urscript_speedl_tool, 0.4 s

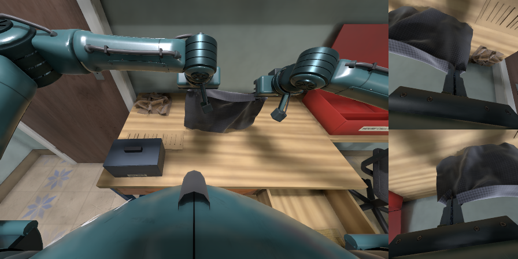R 228 279 402, -1 74 67, -100 0 -1, 3. L 11 259 413, 0 73 68, -100 0 0, 2. Base. Head 0 49. Camera 1296, 0 75 66, 100 0 0

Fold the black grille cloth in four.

speedl(in_tool([0.156, 0.000, 0.030, -0.01, 0.20, 0.00]), a=5) # right
rq_move(255) # right
speedl(in_tool([0.137, -0.001, 0.033, 0.00, 0.15, 0.00]), a=5) # left
rq_move(255) # left
set_base([0.000, 0.000, 0.000])
set_head([0.00, 0.00])
